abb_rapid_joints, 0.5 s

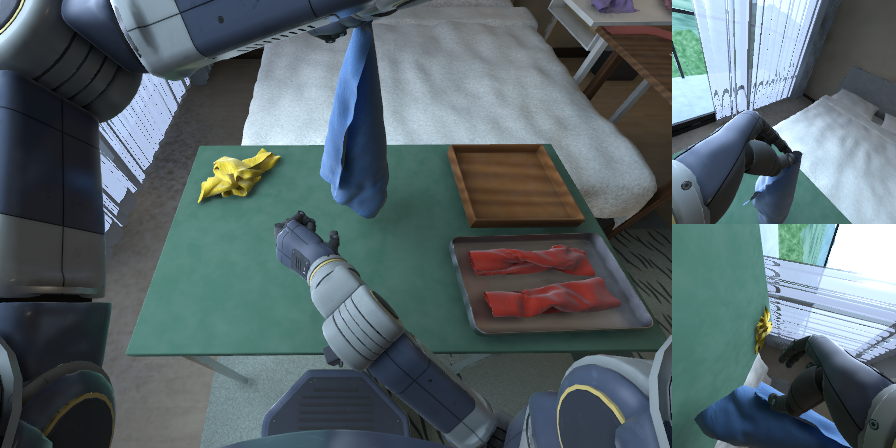R joints 7 -2 -66 127 -33 -67 -43, 356 37 1003, 84 -22 -50, 25 97 0, 50, tips 15 14 124, 23 79 125, 6 79 125, -10 40 66, -22 39 60. L joints 2 108 -74 85 46 -112 146, 528 -31 1277, 68 -36 -64, -47 -88 0, 0, tips 17 -38 125, 17 -51 126, 6 -45 62, -10 -43 56, -22 -42 51. Torso joints 599. Base. Head 0 57. Camera 71 0 1452, 56 0 -83, 0 -100 0
T_ROB_R: MoveAbsJ [6.6,-1.8,-66.1,126.5,-33.3,-67.0,-42.8], vmax, fine, tool0;
T_ROB_R: g_MoveTo 49.8;
T_ROB_R: Set_thumb [15.0,14.5,124.3];
T_ROB_R: Set_index [23.5,79.3,125.4];
T_ROB_R: Set_middle [6.4,79.3,125.2];
T_ROB_R: Set_ring [-9.9,40.0,66.4];
T_ROB_R: Set_little [-21.5,39.2,59.9];
T_ROB_L: MoveAbsJ [1.7,108.1,-73.8,85.3,45.9,-111.5,146.4], vmax, fine, tool0;
T_ROB_L: g_MoveTo 0.0;
T_ROB_L: Set_thumb [16.7,-38.3,125.3];
T_ROB_L: Set_index [16.7,-51.1,125.5];
T_ROB_L: Set_middle [6.4,-45.3,62.5];
T_ROB_L: Set_ring [-9.7,-42.7,56.0];
T_ROB_L: Set_little [-21.8,-41.6,51.2];
Set_torso [599.4];
Set_base [0.0,0.0,0.0];
Set_head [-0.1,57.2];

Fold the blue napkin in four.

T_ROB_R: g_MoveTo 49.9;
T_ROB_R: Set_thumb [15.2,14.5,124.3];
T_ROB_R: Set_index [23.5,79.2,125.4];
T_ROB_R: Set_middle [6.4,78.7,125.2];
T_ROB_R: Set_ring [-10.7,40.1,66.0];
T_ROB_R: Set_little [-21.0,39.1,59.2];
T_ROB_L: Set_thumb [17.7,-64.4,114.2];
T_ROB_L: Set_index [21.4,-26.7,113.9];
T_ROB_L: Set_middle [6.4,-44.6,62.7];
T_ROB_L: Set_ring [-9.8,-42.9,55.8];
T_ROB_L: Set_little [-21.5,-41.6,51.2];
